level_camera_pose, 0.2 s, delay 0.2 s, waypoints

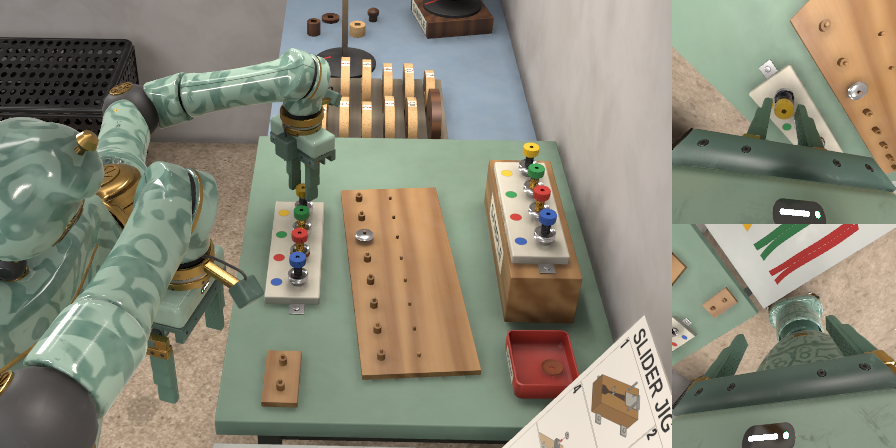R -157 783 780, 0 100 0, -32 0 -95, 110. L -49 943 1331, 0 100 0, 66 0 -75, 33. Base. Camera 1014, 0 61 79, 100 -1 0
R461696445500600500468500405110 L488736583500600500566500425033 B500500500

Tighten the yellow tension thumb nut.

L488736583500600500598500481032
